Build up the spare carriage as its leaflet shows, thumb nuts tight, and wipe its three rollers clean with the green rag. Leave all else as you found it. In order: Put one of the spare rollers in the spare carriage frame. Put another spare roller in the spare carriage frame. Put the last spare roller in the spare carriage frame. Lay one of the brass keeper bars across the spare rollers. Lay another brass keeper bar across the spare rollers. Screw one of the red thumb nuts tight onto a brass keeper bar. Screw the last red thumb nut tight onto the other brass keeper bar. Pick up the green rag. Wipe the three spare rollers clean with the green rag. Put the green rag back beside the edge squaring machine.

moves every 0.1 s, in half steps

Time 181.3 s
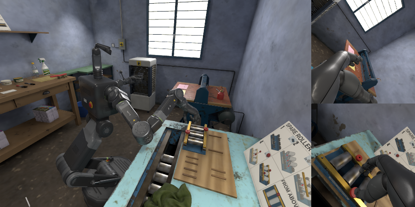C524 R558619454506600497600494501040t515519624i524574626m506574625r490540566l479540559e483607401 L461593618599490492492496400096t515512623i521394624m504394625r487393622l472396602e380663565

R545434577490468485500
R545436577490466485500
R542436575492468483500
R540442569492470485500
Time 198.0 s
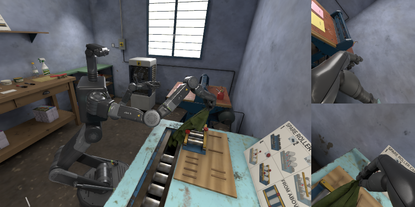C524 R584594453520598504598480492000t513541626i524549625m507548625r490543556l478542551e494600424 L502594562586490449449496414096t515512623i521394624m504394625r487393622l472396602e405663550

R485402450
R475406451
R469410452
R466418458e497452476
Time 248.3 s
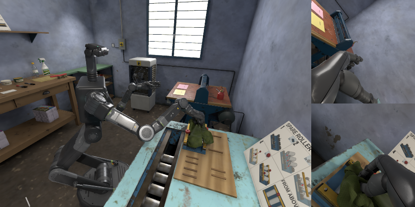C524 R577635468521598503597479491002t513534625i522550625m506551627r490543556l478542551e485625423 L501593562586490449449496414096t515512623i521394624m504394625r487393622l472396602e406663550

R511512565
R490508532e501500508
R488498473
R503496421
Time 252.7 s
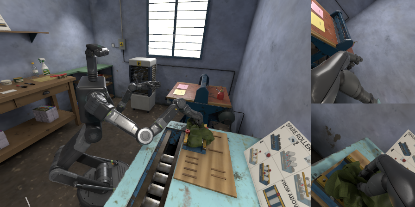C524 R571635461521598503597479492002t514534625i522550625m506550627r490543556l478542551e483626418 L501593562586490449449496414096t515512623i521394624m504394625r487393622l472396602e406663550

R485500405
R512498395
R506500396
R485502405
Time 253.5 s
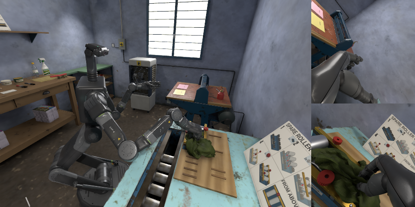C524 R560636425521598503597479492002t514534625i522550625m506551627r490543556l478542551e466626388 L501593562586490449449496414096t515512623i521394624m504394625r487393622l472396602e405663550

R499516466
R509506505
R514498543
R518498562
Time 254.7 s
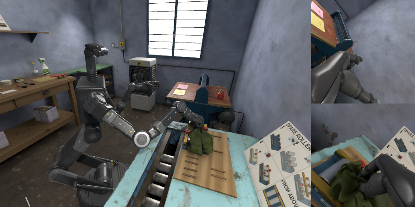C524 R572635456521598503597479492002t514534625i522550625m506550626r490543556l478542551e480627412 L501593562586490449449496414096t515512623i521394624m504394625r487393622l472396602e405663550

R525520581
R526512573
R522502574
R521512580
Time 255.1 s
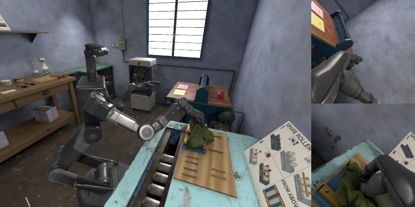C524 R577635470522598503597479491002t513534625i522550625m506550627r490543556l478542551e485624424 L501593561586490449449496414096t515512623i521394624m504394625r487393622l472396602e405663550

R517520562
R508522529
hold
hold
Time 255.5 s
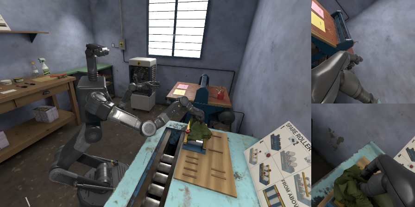C524 R579636477521598503598479492002t514534625i522551625m506550626r490543556l478542551e487623431 L502594563586490449449496414096t515512623i521394624m504394625r487393622l472396602e405663550

hold
hold
hold
R485500490
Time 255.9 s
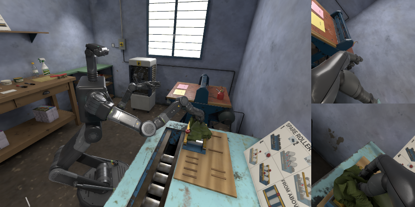C524 R579636476521598503597479492002t514534625i522550625m506550626r490543556l478542551e487623431 L501594562586490449449496414096t515512623i521394624m504394625r487393622l472396602e405663550

R475490477
R490492439
R509496404e491498435
R504502393e486500423
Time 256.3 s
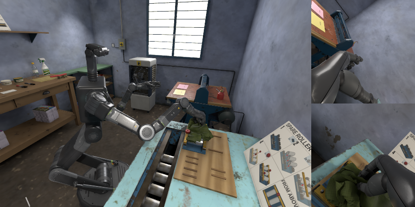C524 R578634466521598503598479492002t514534625i522550625m506550627r490543556l478542551e485624423 L501594562586490449449496414096t515512623i521394624m504394625r487393622l472396602e405663550

R481504406
R447498418
R421498424
R429500425
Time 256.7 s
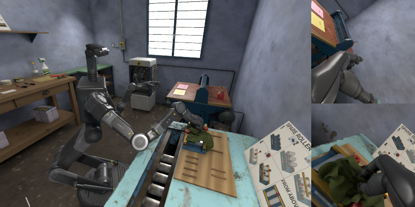C524 R567635447521598503597479492001t514534625i522550625m506551627r490543556l478542551e478627406 L502594562586490449449496414096t515512623i521394624m504394625r487393622l472396602e406663550

R454500415
R489500403
R512506395
R516514425
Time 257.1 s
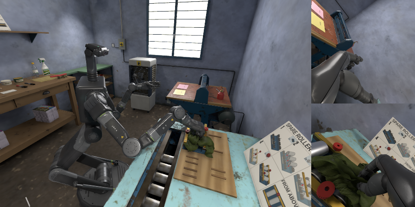C524 R565634428521598503598480492002t514534625i522550625m506551627r490543556l478542551e471626393 L501594562586490449449496414096t515512623i521394624m504394625r487393622l472396602e405663550

hold
R502500498
hold
hold
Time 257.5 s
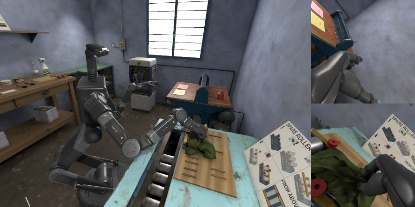C524 R566635426520598503598480492002t514534625i522550625m506551627r490543556l478542551e470626391 L502594562586490449449496414096t515512623i521394624m504394625r487393622l472396602e406663550

hold
R498494500
R498474500
R498448502
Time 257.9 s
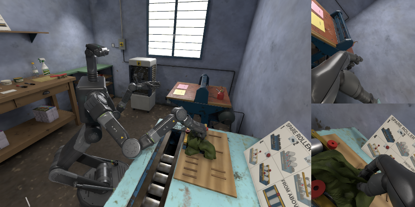C524 R566632426520598503598480492002t514534625i522550625m506551627r490543556l478542551e470625391 L502594562586490449449496414096t515512623i521394624m504394625r487393622l472396602e406663550

R498418502
R498398502
R498384502
R496384501
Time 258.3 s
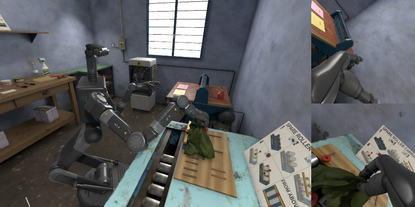C524 R566611426521598503598480492002t514534625i522550625m506551627r490543556l478542551e477617394 L502594562586490449449496414096t515512623i521394624m504394625r487393622l472396602e405663550

R488384489
R479388477498498500500
R464406454492494499500e500448474
R449428436486490498500
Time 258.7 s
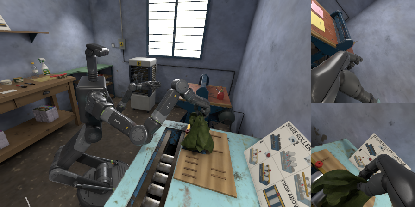C524 R561591419521598500598479495002t514534625i522550625m506551627r490543556l478542551e481605394 L502594562586490449449496414096t515512623i521394624m504394625r487393622l472396602e405663550

R437452420481488496500
R432472414482486498500
R432486412482486498500
R431490410482486498500
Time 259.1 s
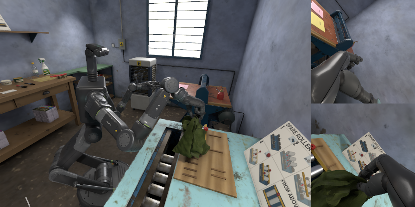C524 R548586401523597489597478508001t514534625i522550625m506551627r490543556l478542551e471602379 L502594562586490449449496414096t515512623i521394624m504394625r487393622l472396602e405663550

R434490414482488498500
R434490418482488498500
R437490422482488498500e434502457
R437488422482488498500e461526483
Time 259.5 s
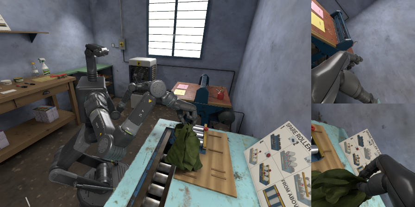C524 R534584383526594479596478519001t514534625i522550625m506550627r490543556l478542551e454600366 L501594562586490449449496414096t515512623i521394624m504394625r487393622l472396602e405663550

R439492421484490500500
R438494418484490500500
R446496429486490500500
R458496445488492502500
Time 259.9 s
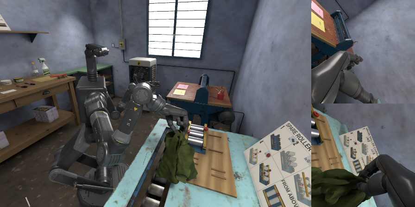C524 R522583366530591471593479529001t514534625i522550625m506550627r490543556l478542551e451609367 L501594562586490449449496414096t515512623i521394624m504394625r487393622l472396602e405663550

R476496469492496501500
R490498489
hold
hold
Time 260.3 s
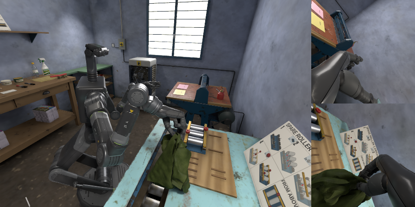C524 R520583364530590469593480531001t515534625i522550625m506550627r490543556l478542551e450611367 L501594562586490449449496414096t515512623i521394624m504394625r487393622l472396602e405663550

hold
hold
hold
hold
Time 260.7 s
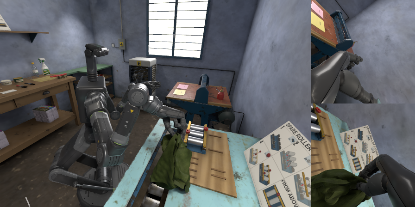C524 R520583364530590469593480530001t515534625i522550625m506550627r490543556l478542551e450611367 L501594562586490449449496414096t515512623i521394624m504394625r487393622l472396602e405663550

hold
hold
hold
hold
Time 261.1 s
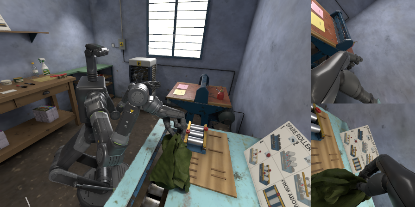C524 R521583364530590469593480530001t515534625i522550625m506550627r490543556l478542551e451611367 L501594562586490449449496414096t515512623i521394624m504394625r487393622l472396602e405663550

hold
hold
hold
hold
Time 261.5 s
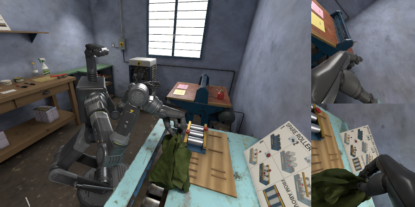C524 R521583364530590469593480530001t515534625i522550625m506550627r490543556l478542551e451611367 L501594562586490449449496414096t515512623i521394624m504394625r487393622l472396602e405663550

hold
hold
hold
hold
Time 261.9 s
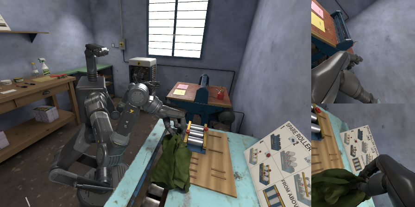C524 R521583364530590469593480530001t515534625i522550625m506550627r490543556l478542551e451611367 L501594562586490449449496414096t515512623i521394624m504394625r487393622l472396602e405663550

hold
hold
hold
hold
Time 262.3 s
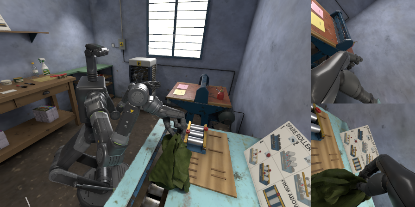C524 R521583364530591469593480530001t515534625i522550625m506550627r490543556l478542551e451611367 L501594562586490449449496414096t515512623i521394624m504394625r487393622l472396602e405663550

hold
hold
hold
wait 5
R492500483496498501500
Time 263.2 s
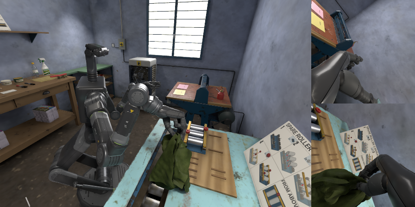C524 R521583364530591469593480530001t515534625i522550625m506550627r490543556l478542551e451611367 L501594562586490449449496414096t515512623i521394624m504394625r487393622l472396602e405663550

R484502460492494499500
R475508437490490499500
R469512419488486500500
R466516410484484500500
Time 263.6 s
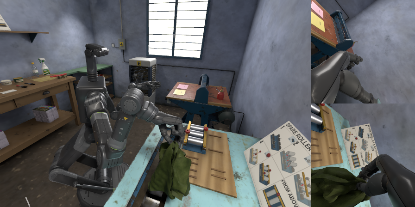C524 R517584353532589466591481536001t515534625i522550625m506550627r490543556l478542551e449614368 L501594562586490449449496414096t515512623i521394624m504394625r487393622l472396602e405663550

R467520408482484498500
R471540419484486498500
R475564437488490500500
R485584462
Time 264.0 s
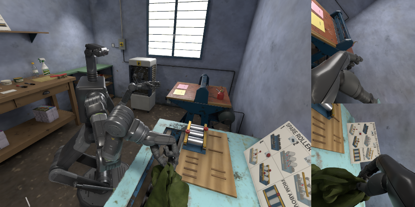C524 R510593334537584460586485549001t515534625i522550625m506550627r490543556l478542551e447619369 L501593562586490449449496414096t515512623i521394624m504394625r487393622l472396602e405663550

R494596485
R500600498
R500602502
R500602502
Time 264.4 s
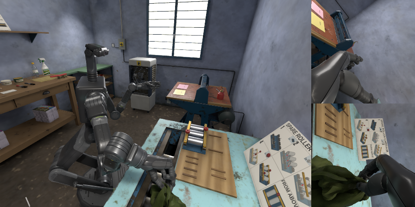C524 R509615331537584460586486549001t515534625i522550625m506550627r490543556l478542551e444633376 L501594562586490449449496414096t515512623i521394624m504394625r487393622l472396602e405663550

R500602502
R500600502
R500590502
R501570504
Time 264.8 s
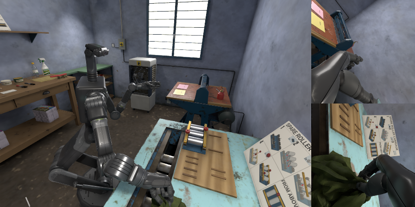C524 R509636331537584460586486549001t515534625i522550625m506550627r490543556l478542551e439645385 L501593562586490449449496414096t515512623i521394624m504394625r487393622l472396602e405663550

R500548502
R500524502
hold
hold
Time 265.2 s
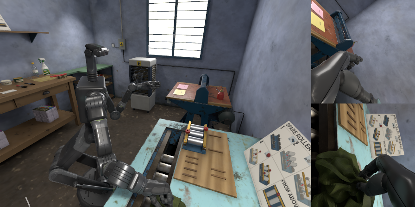C524 R509642331537584460586486549001t515534625i522550625m506550627r490543556l478542551e437647387 L501593562586490449449496414096t515512623i521394624m504394625r487393622l472396602e405663550

hold
R500498502t502526491i498488495m499487492
Rt506527490i500496499m499487493
Rt521530488i507528504m501510504r500495507l501499502
Rt537538481i510563494m503553506r499502541l502496519
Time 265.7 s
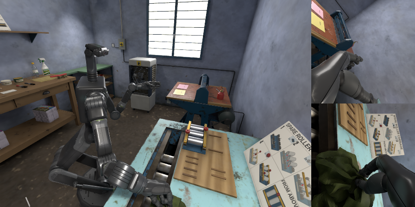C524 R509643331537584460586486549000t529548622i528568629m509558630r490539561l479541552e437647387 L501593562586490449449496414096t515512623i521394624m504394625r487393622l472396602e405663550

Rt543542470i510580474m503587487r494543564l493515547
Rt532529471i505563467m497587468r487599537l478558546
Rt514519479i500533474m494551469r488603494l470584510
Rt505509489l476565483
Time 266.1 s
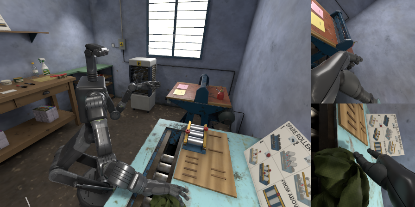C524 R509643331537584460586486549046t569586589i534641599m507652604r478639604l453608597e437647387 L501593562586490449449496414096t515512623i521394624m504394625r487393622l472396602e405663550

Rt500503496i499505494m498507491l493530480
Rt500501498r500504495l500508492
R499492504m500503496l501503497
R491478511i500502497
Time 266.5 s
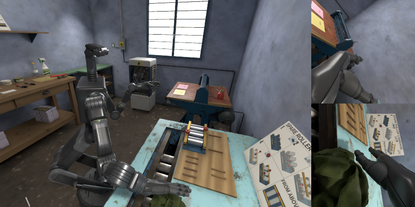C524 R509642331537584460586486549048t569587586i534645595m506657597r477648594l451623583e437647387 L501593562586490449449496414096t515512623i521394624m504394625r487393622l472396602e405663550

R484458518
R479438525
R474422532i501503496e512482484
R470414534i501503496e507478477
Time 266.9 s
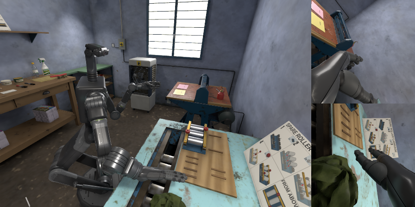C524 R504628337537583459586486549049t569587586i534645595m506657597r477648594l450624582e438646385 L501593562586490449449496414096t515512623i521394624m504394625r487393622l472396602e405663550

R468412535e482470460
R468410535e458460443
R468412535e452452440
R470416534e458448445
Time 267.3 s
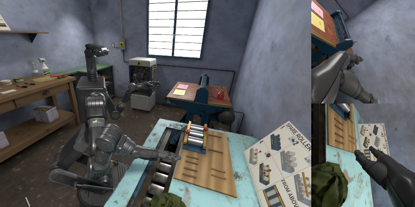C524 R497610343537584459586486549049t569587586i535646593m506657597r477648594l450624582e431638375 L501593562586490449449496414096t515512623i521394624m504394625r487393622l472396602e405663550

R476428532e468452454
R483444524e473460465
R488462518e481470476
R495480509e488484487
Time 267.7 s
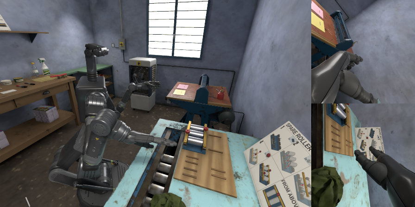C524 R494600348537584459586486549049t569587586i535646593m506657597r477648594l450624582e426629368 L501593562586490449449496414096t515512623i521394624m504394625r487393622l472396602e405663550

hold
R500498502
hold
hold
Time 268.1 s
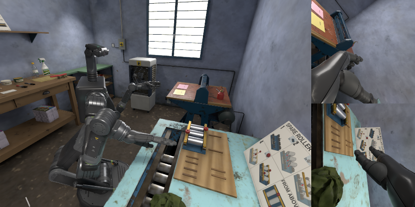C524 R494600348537584460586486549049t569587586i535646593m506657597r477648594l450624582e425629367 L501593562586490449449496414096t515512623i521394624m504394625r487393622l472396602e405663550

hold
hold
hold
hold
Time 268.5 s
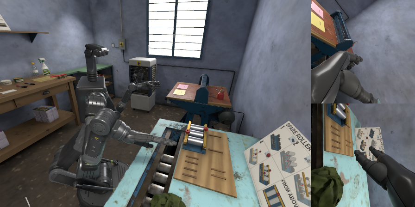C524 R494600348537584460586486549049t569587586i535646593m506657597r477648594l450624582e425629367 L501593562586490449449496414096t515512623i521394624m504394625r487393622l472396602e405663550

done
